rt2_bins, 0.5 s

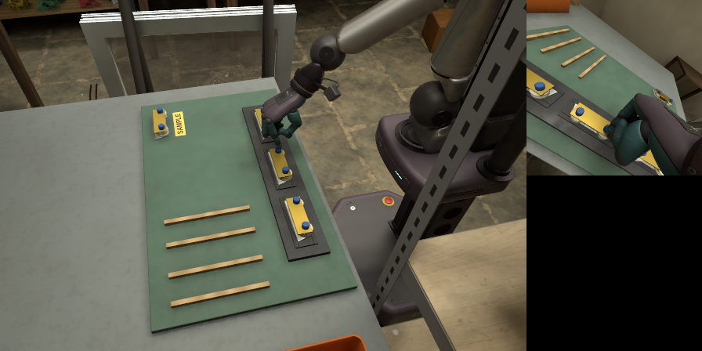R 455 0 71, -1 11 -99, 100 5 0, 0, tips 21 44 80, 17 48 125, 6 43 75, -10 40 67, -22 38 59. Base. Camera 655 669 737, -15 -65 -75, -97 23 1

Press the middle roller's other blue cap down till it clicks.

0 127 128 116 128 128 128 255 128 128 128 128 126 128 128 128 128 128 128 128 128 128 128 128 128 128
